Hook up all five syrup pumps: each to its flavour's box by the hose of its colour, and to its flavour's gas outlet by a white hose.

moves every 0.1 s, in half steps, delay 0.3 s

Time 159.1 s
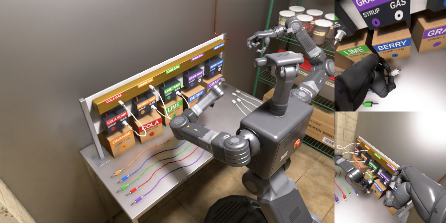C540 R606663558455588488413460529018t517524606i517570608m506544574r490540566l478539559e699687542 L549748552527594522584488447002t518466606i519443608m506455563r490457556l478459551e505714469

L477438475499472475500e472442485
L477440475499472475500e472438484
L477444475499470475500e473438479
L476446476499470475500e477446479
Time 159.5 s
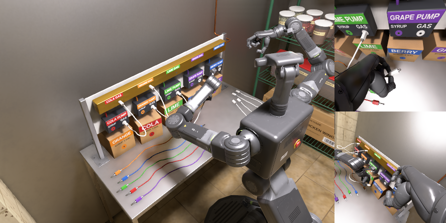C540 R606663558455588488413460529018t517524606i517570608m506544574r490540566l478539559e699687542 L545734547539588529590472466002t518466606i519443608m506455563r490457556l478459551e500708466

L476446476499470475500e480466478
L478448477499472475500
L477450479499472475500
L474450480500470478500
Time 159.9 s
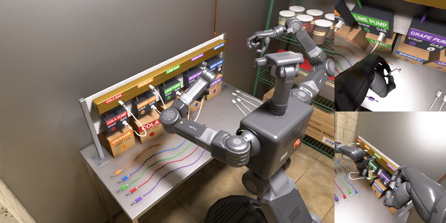C540 R606663558455588488413460529018t517524606i517570608m506544574r490540566l478539559e699687542 L541724543546581537589457484002t518466606i519443608m506455563r490457556l478459551e494695461

L474450480500470478500
L476452481499472475500
L475454483499472475500
L473456486499472475500
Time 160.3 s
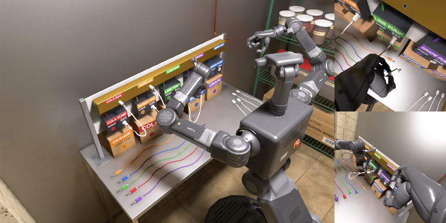C540 R606663558455588488413460529018t517524606i517570608m506544574r490540566l478539559e699687542 L536711539550571549580440504002t518466606i519443608m506455563r490457556l478459551e491693458

L471456487499470475500e487478477
L471460492501472476500e486468475
L471460496500474478500e492474485
L465466502499476479500e496484491
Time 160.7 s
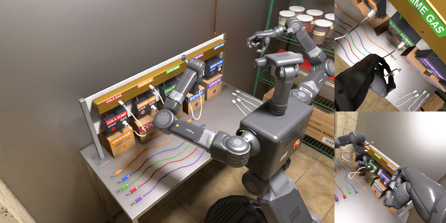C540 R606663558455588488413460529018t517524606i517570608m506544574r490540566l478539559e699687542 L531701536551562559566427520002t518466606i519443608m506455563r490457556l478459551e489691455

L463468510500480482500e499488497
L464478517501488489500e503492504
L472486519
L482492513
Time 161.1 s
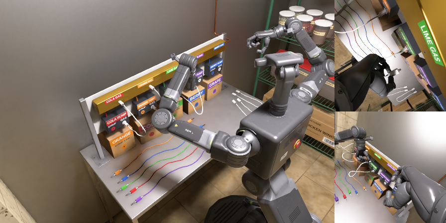C540 R606663558455588488413460529018t517524606i517570608m506544574r490540566l478539559e699687542 L524693536548554569548418531002t518466606i519443608m506455563r490457556l478459551e487686451

hold
hold
hold
L500500496500498500500
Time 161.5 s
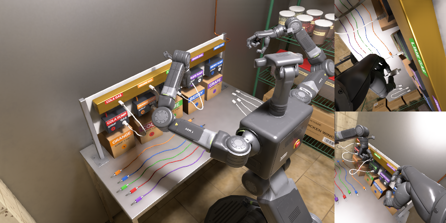C540 R606663558455588488413460529018t517524606i517570608m506544574r490540566l478539559e699687542 L519690540547552572542416534002t518466606i519443608m506455563r490457556l478459551e488685452

hold
L499498497
hold
L498498499
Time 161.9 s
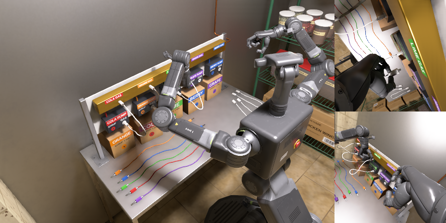C540 R606663558455588488413460529018t517524606i517570608m506544574r490540566l478539559e699687542 L518690540547552572542416534002t518466606i519443608m506455563r490457556l478459551e488685452

L493498505498502499500
L486498515496502498500
L481498519496504495500
L481500519494504495500
L481500519496504495500
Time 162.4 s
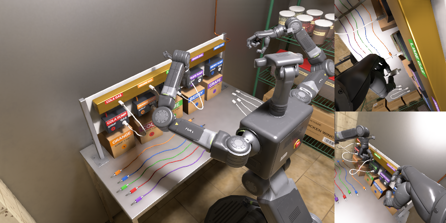C540 R606663558455588488413460529018t517524606i517570608m506544574r490540566l478539559e699687542 L518690541547552571542416534002t518466606i519443608m506455563r490457556l478459551e488685452

L483498516497502496500
L487498511
L489498508
L492498507500500500500
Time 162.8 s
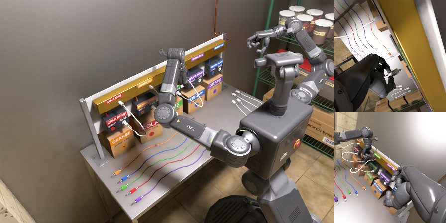C540 R606663558455588488413460529018t517524606i517570608m506544574r490540566l478539559e699687542 L514690545550553568540416536002t518466606i519443608m506455563r490457556l478459551e490683456

L493496505
L494496504
L494498504
L495498502
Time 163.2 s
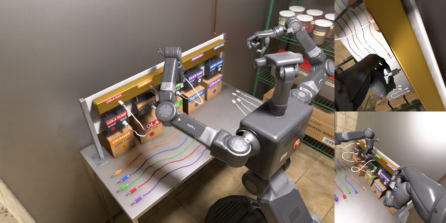C540 R606663558455588488413460529018t517524606i517570608m506544574r490540566l478539559e699687542 L512691548551553567540416537002t518466606i519443608m506455563r490457556l478459551e492682458

L495498502
hold
L495500502
hold
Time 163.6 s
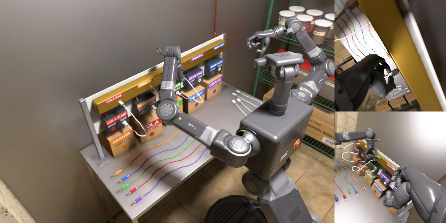C540 R606663558455588488413460529018t517524606i517570608m506544574r490540566l478539559e699687542 L511690550551553567540416537002t518466606i519443608m506455563r490457556l478459551e493682459

hold
L494500504t503484492i503518488
L491500504t504477485i505524481l500500501
L491498509t505476484i506525480
L490496511t505474483i506526479
L489496512t505475484l501500500
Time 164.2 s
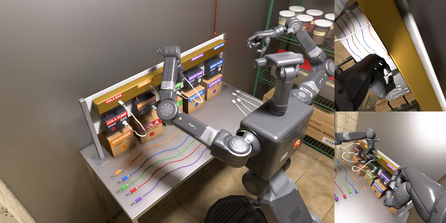C540 R607663558455588488413460529018t517524606i517570608m506544574r490540566l478539559e699687542 L511690550551553567540416537001t517466606i519443608m506455563r490457556l478459551e493682459

L486496513
L486498513
Lt505475483i507526480
hold
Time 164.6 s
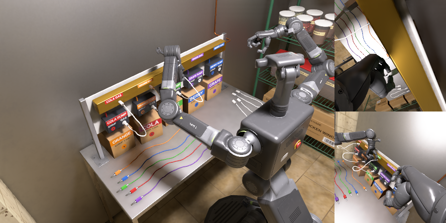C540 R607663557455588488413459529018t517524606i517570608m506544574r490540566l478539559e699687542 L511690550551553567540416537000t517464605i518443608m506455563r490457556l478459551e494681460

hold
hold
L490504502
L492508494
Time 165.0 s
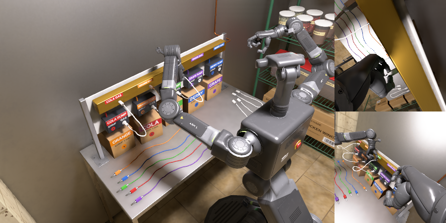C540 R607662557455588488413459529018t517524606i517570608m506544574r490540566l478539559e699687542 L511690550551553567539416537000t516464605i518442608m506455563r490457556l478459551e494681461

L491508495
L490504502
L493496505
L494492508
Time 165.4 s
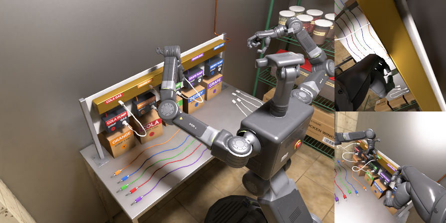C540 R607663558455588488413460529018t517524606i517570608m506544574r490540566l478539559e699687542 L511690550551553568539416537000t516464605i518442608m506455563r490457556l478459551e493682459

L492492512
L491492513
L489494512
hold
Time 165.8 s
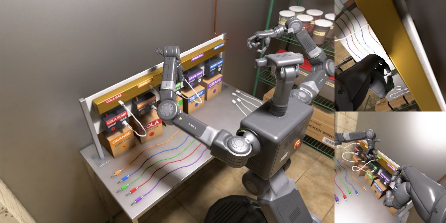C540 R607663558455588488413459529018t517524606i517570608m506544574r490540566l478539559e699687542 L510691550551553567540416537000t515464605i518442608m506455563r490457556l478459551e493682460

hold
hold
L489498508
L488498510
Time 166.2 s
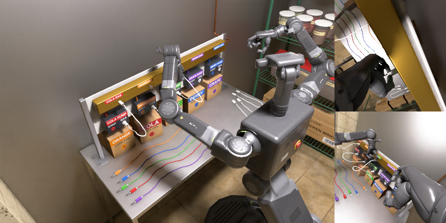C540 R607662557455588488413459529018t517524606i517570608m506544574r490540566l478539559e699687542 L510690551551553567539416537000t516463605i518442608m506455563r490457556l478459551e494681461

L487498511
L486498515
L482498518e507484508
L481498519e505482503
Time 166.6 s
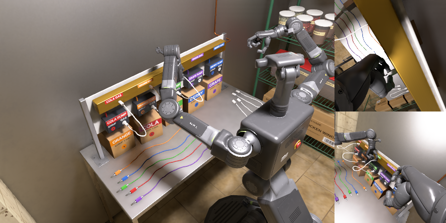C540 R607663558455588488413459529018t517524606i517570608m506544574r490540566l478539559e699687542 L510690551551553567539416537000t516463605i518442608m506455563r490457556l478459551e494681461

hold
hold
hold
hold
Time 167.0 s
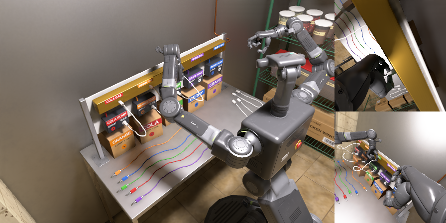C540 R607662557454588488413459529018t517524606i517570608m506544574r490540566l478539559e699687542 L510690552551554567539416537000t516463604i518441608m506455563r490457556l478459551e495679461

hold
L481500515
L478500516
L477500518
L477500519
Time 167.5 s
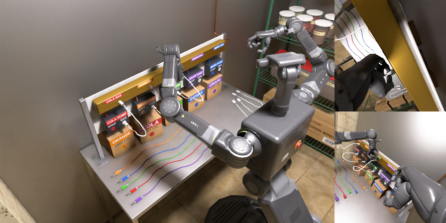C540 R607663557455588488413459529018t517524606i517570608m506544574r490540566l478539559e699687542 L510690552551554567539416537000t515463604i518441608m506455563r490457556l478459551e495679461

hold
hold
hold
L482498513
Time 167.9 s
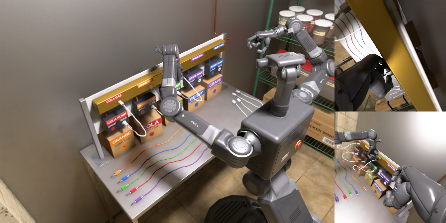C540 R607663558455588488413459529018t517524606i517570608m506544574r490540566l478539559e699687542 L509690553551554567539416537000t513462604i518440608m506455563r490457556l478459551e496679462

hold
L483498511
L489498503
L495498497
L498498495
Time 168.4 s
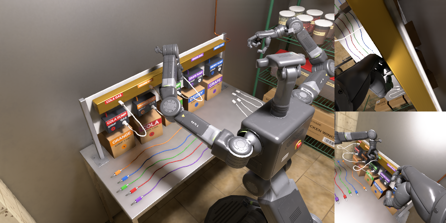C540 R607662557455588488413459529018t517524606i517570608m506544574r490540566l478539559e699687542 L509690553551554567539416537000t513462604i518440608m506455563r490457556l478459551e496679462

L500496491
L500496491
hold
hold
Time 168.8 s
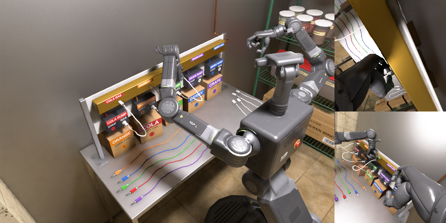C540 R606663558455588488413460529018t517524606i517570608m506544574r490540566l478539559e699687542 L509690552551553568539416537000t515462604i518441608m506455563r490457556l478459551e494680460

L501496494
L502496492
hold
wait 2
R500498496500508500500t500496500i499503499 L501498494t503483489i504521487
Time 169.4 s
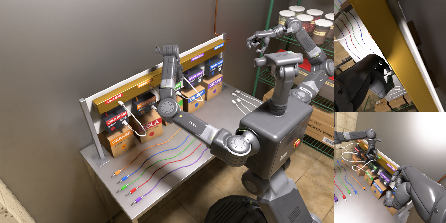C540 R606663559455588488413460529018t517524606i517570608m506544574r490540566l478539559e699687542 L509690552551553567540416537000t516463605i518441608m506455563r490457556l478459551e494680460

R502502496498516499500t499491501i498509500 L500498496t501495497i501507497
R502510496497524501500t498486509i498513509 L499498497500498500500t500501500i500499500
R502518501497532501500t499486514i499516517 L500498496
R502526505496538500500t499487515i500509514 L502496492t501501500i500499499
R502530510496540500500t502492509i500505507 L498494486t501502500i500499499
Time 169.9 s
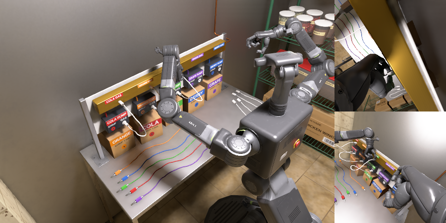C540 R606663559454588489415460534024t516520607i516574608m506544574r490540566l478539559e700687541 L509690552551553567540416537000t515464605i519441609m506455563r490457556l478459551e494680460

R500534509496538498500t500496504i500502502 L498490477t500507500i499495499m500501502r500501502l500501501
R500536509496538498500t501499501 L500484466t500511501i499490499m500501506
R502538510496540500500i500501500 L502484461t500509502i499492499r500502506l501502505
R503540511496540500500t499500500 L507484456t501505501m500500506r500501504l501501504
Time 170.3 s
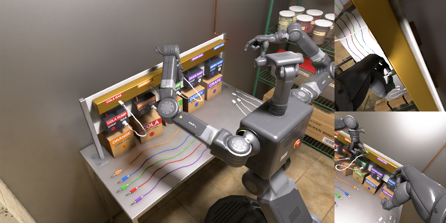C540 R607669561453588499427461556049t515503623i515589625m506544574r490540566l478539559e704689537 L509690551551554567539416537004t516465605i518438609m506455563r490457556l478459551e493680459

R503544513496540500500 L512486455i500499500m500500506
R502544514496540500500 L512484455i500501501r500500502l500500502e480490465
R500546513496538498500 L506476449500502500500i500501500m500500503e478470451
R500546513495540497500 L497466440501504503500r500500502l500500502e478458442
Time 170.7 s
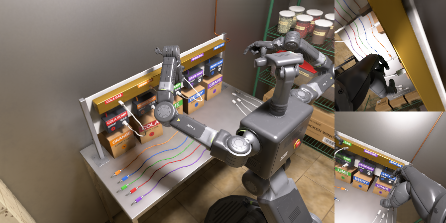C540 R607677564454588509445464575050t516502625i515591625m506544574r490540566l478539559e706690534 L510687544551553568539416537018t516476607i517429607m506456569r490459561l479461555e490680454

R501548512494540499500 L491464439504510509500r500500502e481460441
R500548513496540500500 L485466443506518514500r500500502l501500502e485464445
R499548515496540498500 L482462448510524521500e488470449
R501550516496540498500 L478466451510526523500r500500501e489484456
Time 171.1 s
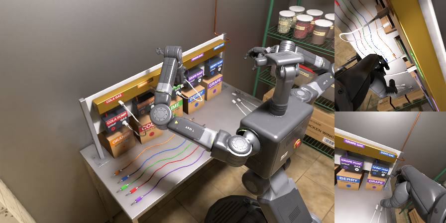C540 R608687568459589519469467589051t515502625i515592625m506544574r490540566l478539559e706689534 L512682533551553568540416536018t517476606i517430607m506457574r490459564l478461557e485675445

R500552518496540500500 L477468452510528525500e490492459
R500552518496538500500 L477470452510528525500e492490460
R500552518495540497500 L477470452510526525500
R501552516495540497500 L479472453510526523500
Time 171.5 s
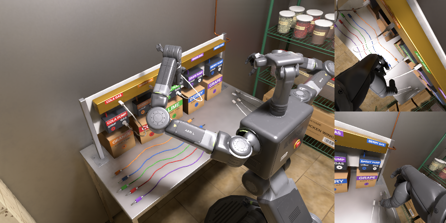C540 R608697571464590526492470595051t515502625i515592625m506544574r490540566l478539559e700689540 L509676523553556564554420526018t517476606i517430607m506457574r490459565l479461559e482670434

R499552515496540498500 L480476456510528523500
R500554518496538500500 L480478456510528525500
R500552518496536500500e457506527 L483480460510524523500
R499546515496534498500e460480525 L485484463510522521500
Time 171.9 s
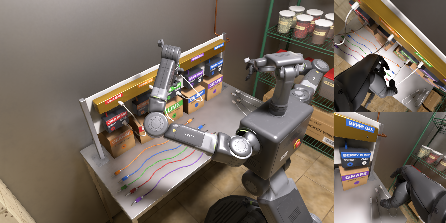C540 R609708575473591531519473594051t515502625i515592625m506544574r490540566l478539559e691691548 L504670513554561558571430508018t517476606i517430607m506457574r490459566l479461559e480669425

R499546515496534498500e461458523 L486484461510524521500
R501550516496536500500e459450519 L484484458510526523500e497506476
R502556517494538499500e452458518 L484486456510526523500e496510455
R503560520495540497500e449474521 L485488454510526523500
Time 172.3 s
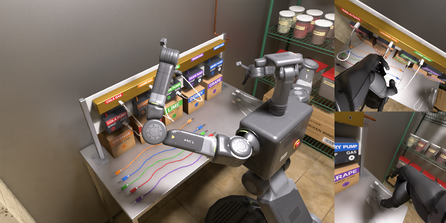C540 R609721579483592535547476585051t515502625i515592625m506544574r490540566l478539559e682692554 L500666504553567552582445487018t517476606i517430607m506457574r490459566l479461559e479670417

R503560520496540498500e447486520 L487486455510526523500
R502562519496540500500e445500519 L487488455510528525500
R502562519496538500500e450510519 L489488456510528525500
R502562517494536499500 L489490456510526523500
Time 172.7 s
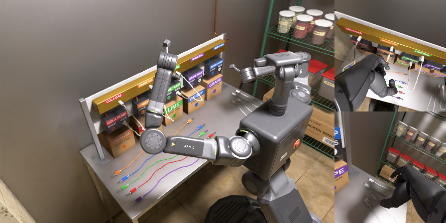C540 R610732584493593535568478570051t515502625i515592625m506544574r490540566l478539559e672684558 L497663495551572547586461467018t517476606i517430607m506457574r490459566l479461559e478672407

R502562517496532500500 L492492455512526524500
R502562514496526500500 L492492455512528524500
R503560513497520501500 L494494454510528525500
R501550507 L493496456510528525500
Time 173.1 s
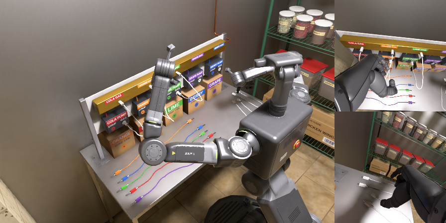C540 R611746588504595532585480549051t515502625i515592625m506544574r490540566l478539559e662685562 L494662486546578543583480448018t517476606i517430607m506457574r490459566l479461559e478676398

R501532503 L495498457510526525500
R503514499 L496498455510526523500
L496498455510528523500
L498500456512528524500
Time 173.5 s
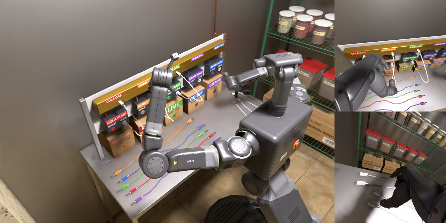C540 R611758591508595530591481537051t515502625i515592625m506544574r490540566l478539559e656691563 L492661477540582541573499432018t517476606i517430607m506457574r490459566l479461559e479680388

L499502459511528526500
L498502461510526525500
L500502462510526525500
L500504464510528523500
